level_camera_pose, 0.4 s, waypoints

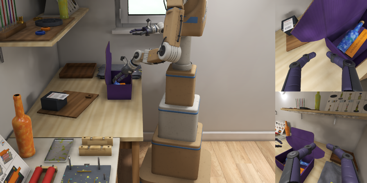R -37 475 2167, -91 6 -41, -41 -8 91, 28, tips 0 -23 146, 0 22 147. L -131 673 1724, -62 74 27, 55 17 82, 28, tips 0 23 146, 0 -22 147. Base. Camera 833, 0 40 92, 100 1 0
R491619792409506459459492591028t500500500i500500500 L467668681438574527555517582028t500500500i500500500 B500500500

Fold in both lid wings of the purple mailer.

R479639794423537449438473574028 L463659666440564548578532554028
